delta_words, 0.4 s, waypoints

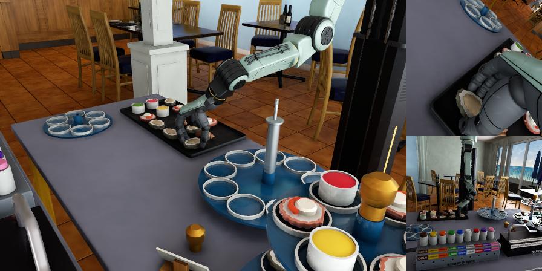R -27 487 1000, 0 100 0, -82 0 58, 49, tips 20 20 149, 31 89 150, 8 89 150, -13 48 79. Base. Camera 517, 1 43 90, 100 -1 0

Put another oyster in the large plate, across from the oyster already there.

R down 1 close 17t500510499i500496500m500495499r500500497 B500500500
